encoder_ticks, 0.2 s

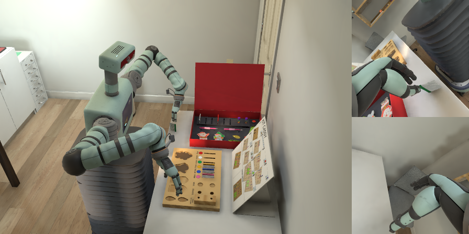R joints 97 115 -72 120 -137 109 -138, 400 -472 350, 0 0 -100, 64 -77 0, 81, tips 13 -10 103, 18 89 104, 3 90 105. L joints 42 98 -59 129 135 -54 -53, 293 270 96, -8 1 -100, 2 100 0, 13, tips 13 -27 105, 18 -52 106, 3 -52 105. Torso joints 247. Base. Camera 562 -1288 1266, -13 80 -59, 99 14 -4
3151,3352,1225,3415,494,3289,478,81,13,-10,103,18,89,104,3,90,105,2521,3160,1378,3519,3581,1435,1450,13,13,-27,105,18,-52,106,3,-52,105,247,0,0,2048

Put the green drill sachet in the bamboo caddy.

3151,3352,1225,3415,494,3289,478,81,13,-10,103,18,89,104,3,90,105,2570,3091,1361,3460,3649,1274,1503,13,13,-27,105,18,-52,106,3,-53,105,247,0,0,2048
